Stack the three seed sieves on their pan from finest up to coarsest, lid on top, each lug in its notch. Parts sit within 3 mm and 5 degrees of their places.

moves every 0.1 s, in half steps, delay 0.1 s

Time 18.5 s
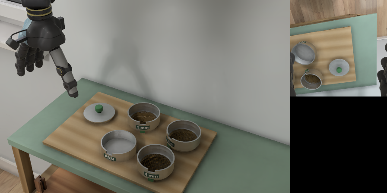C537 R436644463500600499423501564152t500408676i530590678m500590678r470590678e435509368

hold
R504502501t500501500
R509504504t500506502i500497501m500497501r500497501
R524516511t500501500i500499500m500499500r500499500
R545530519500498500500t500503500i500496500m500496500r500496500
R568546528t500503499i500496500m500496500r500496500
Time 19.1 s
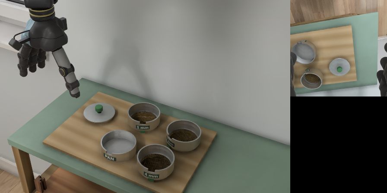C537 R439647465500600499423501564152t500411677i530588679m500588679r470588679e439512372

R581554533500496500500
R584556538502496500500t500503499i500496499m500496499r500496499
R588558539502496498500t500503499
R588558537t500503499i500496499m500496499r500496499
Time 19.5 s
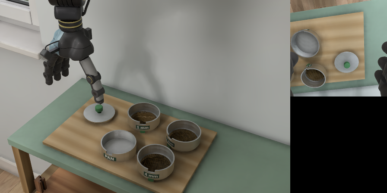C537 R457658472499600499422500562145t500415676i530583678m500583678r470583678e450521382

R586558536502496498500t500503500i500495500m500495500r500495500
R586558538t500503500i500495500m500495500r500495500
R588558539502496500500t500504500i500495500m500495500r500495500
R588558539t500506500i500495500m500495500r500495500
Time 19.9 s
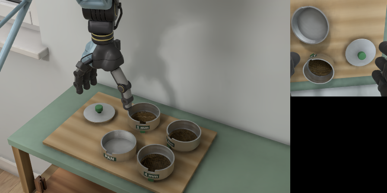C537 R476671480500600499420500560136t500418676i530577678m500577678r470577678e462533391

R588558537502496498500t500503500i500495500m500495500r500495500
R579552535t500503500i500496500m500496500r500496500
R567546530500498498500t500503500
R549532520t500503500
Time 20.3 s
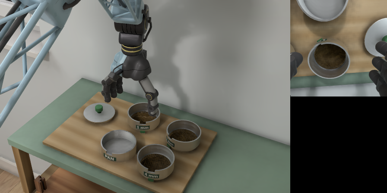C537 R494683488499600499419500558126t500423676i530572678m500572678r470572678e472547398

R528518512502498498500t500501500i500498500m500498500r500498500
R511506504t500505501i500496501m500496501r500496501
Rt500501500i500500501m500500501r500500501
Rt500502500i500501500m500501500r500501500
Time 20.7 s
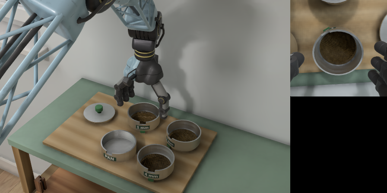C537 R500687490500600500418500557120t500426676i530569678m500569678r470569678e474550399

hold
hold
R500502500
R500506500
R500516500
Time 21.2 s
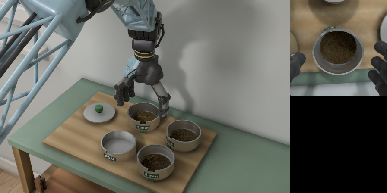C537 R500687490500600500418500557120t500427676i530571678m500571678r470571678e474550400

R500526498
R500534498
R498538498
R498530500t500501500
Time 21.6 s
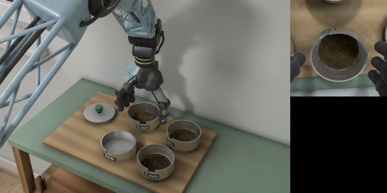C537 R500694490500600500418500557120t500427676i530571678m500571678r470571678e476554402

R500516500t500505500i500497500m500497500r500497500
R500506498t500501500i500498500m500498500r500498500
Rt500503500
Rt500510501i500494501m500494501r500494501
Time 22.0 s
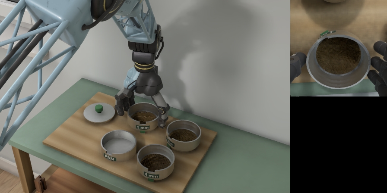C537 R500697489500600500418500557116t500430676i530569678m500569678r470569678e476555402

R500500500t500501500i500497500m500497500r500497500
Rt500503499i500494500m500494500r500494500
Rt500503499i500493500m500493500r500493500
Rt500508500i500490500m500490500r500490500
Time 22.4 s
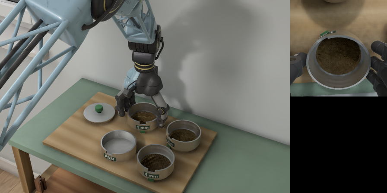C537 R500697489500600500418500557105t500434676i530563678m500563678r470563678e476555402

Rt500508500i500490500m500490500r500490500
Rt500496500i500496500m500501500r500496500
Rt500499500m500499500
Rt500508500i500498500m500495500r500497500
Rt500518500i500493500m500490500r500493500
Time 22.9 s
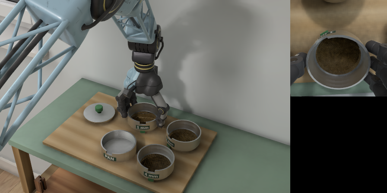C537 R499697490500600500418500557104t500434676i530555678m500562678r470555678e476555402

Rt500521500i500491500m500488500r500491500
Rm500487500
Rt500522499i500489499m500483500r500488499
hold
Rm500482500r500488499
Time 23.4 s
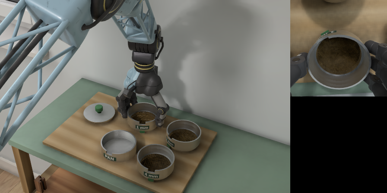C537 R500697489500600500418500557099t500438676i530552678m500561678r470553678e476555402

hold
R500498500
R500492500
R498482498
R494464491500504500500
R486446477500510500500
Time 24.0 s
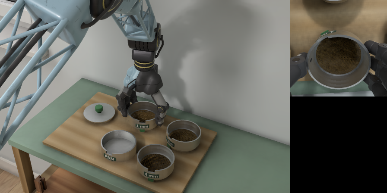C537 R499693489500600500419500558099t500438676i530552678m500560678r470552678e475552401

R473436452500518500500
R460442426500528500500
R451462410500534500500
R446484403498536502500
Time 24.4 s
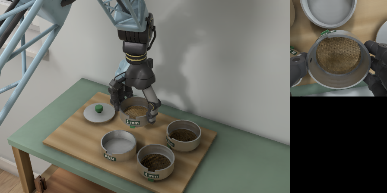C537 R491682475501600501431500573098t500438676i530552678m500560678r470552678e467536391

R450500408498534502500
R457510420498530502500
R470510447498520502500
R485508472500510502500
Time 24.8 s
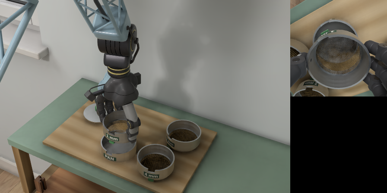C537 R482683458500600500449500586099t500438676i530552678m500560678r470552678e460527385

R496504491
R498500498498500500500
R500498500498500500500
hold
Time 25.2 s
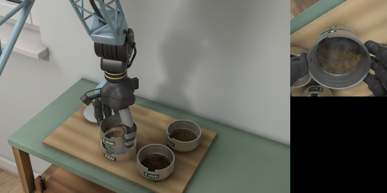C537 R481684457500600500450500586099t500438676i530552678m500560678r470552678e459527384

R500500500
R500506502503498496500
R498514502504496493500
R498516502504496493500
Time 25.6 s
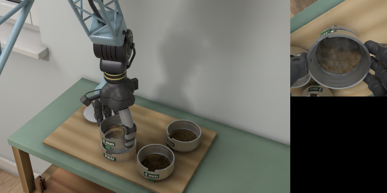C537 R481685457503600501449501586099t500438676i530552678m500560678r470552678e458527386

R500516500
R500516500502498498500
R502516500
R500512500
